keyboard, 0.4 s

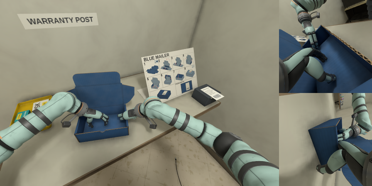R -45 493 391, -11 83 54, -98 -2 -18, 46, tips 13 14 104, 18 73 105, 3 73 105. L -193 505 348, 1 100 0, -96 1 -27, 52, tips 12 -6 104, 17 -71 105, 4 -71 105. Base. Head -10 30. Camera 519, 2 64 77, 100 -3 0

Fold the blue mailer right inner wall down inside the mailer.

R> r1 x7 index 0 -6 0 middle 0 -6 0 L> x1
